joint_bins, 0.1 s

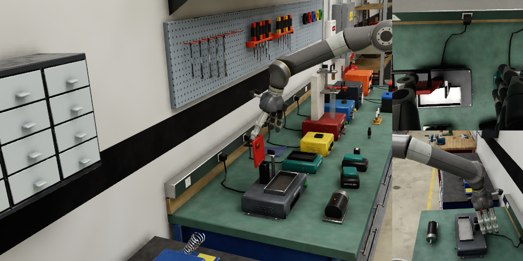R joints 96 53 4 61 -20 56 78, 0 -795 266, -3 -32 -95, -100 8 0, 152, tips 0 -93 175, 30 90 178, 0 90 178, -30 90 178. Torso joints 940. Camera 1620 -182 813, -83 -48 -29, -48 87 -7

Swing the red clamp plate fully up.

128 128 128 128 128 128 128 255 128 128 128 128 128 128 128 128 128 128 128 128 128
